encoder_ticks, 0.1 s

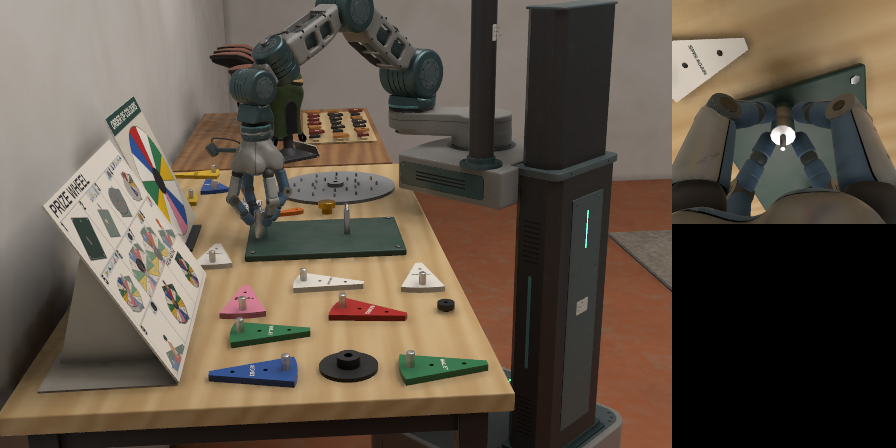R joints -28 -62 46 78 0 56 -166, 201 549 61, 0 0 -100, -23 -97 0, 30, tips 0 -24 157, 25 0 157, 0 25 157, -25 0 157. Torso joints 587. Base. Camera -1088 1562 552, 69 -66 -30, -69 -72 -3
1727,1338,2575,2934,2048,2685,161,30,0,-24,157,25,0,157,0,25,157,-25,0,157,587,0,0,2048

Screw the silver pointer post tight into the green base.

1729,1336,2573,2937,2048,2681,175,21,0,-21,157,20,0,157,0,20,157,-20,0,157,587,0,0,2048
